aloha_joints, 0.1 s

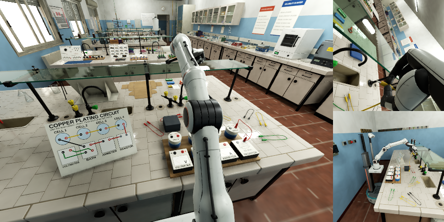R joints 5 36 40 -65 72 0, 826 -228 1319, 5 -55 -83, 87 -38 30, 0, tips 24 51 154, 26 76 157, 10 64 89, -14 61 80, -31 59 73. Torso joints 516. Base. Camera 29 140 1599, 80 -15 -59, -18 -98 0
[0.084, 0.624, 0.701, -1.131, 1.256, -0.007, 0.00, 0.024, 0.051, 0.154, 0.026, 0.076, 0.157, 0.010, 0.064, 0.089, -0.014, 0.061, 0.080, -0.031, 0.059, 0.073, 0.516, 0.000, 0.000, 0.000]

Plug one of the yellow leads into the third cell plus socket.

[0.117, 0.644, 0.648, -1.046, 1.312, 0.091, 0.00, 0.026, 0.059, 0.150, 0.027, 0.068, 0.152, 0.009, 0.064, 0.089, -0.014, 0.061, 0.079, -0.030, 0.059, 0.073, 0.516, 0.000, 0.000, 0.000]
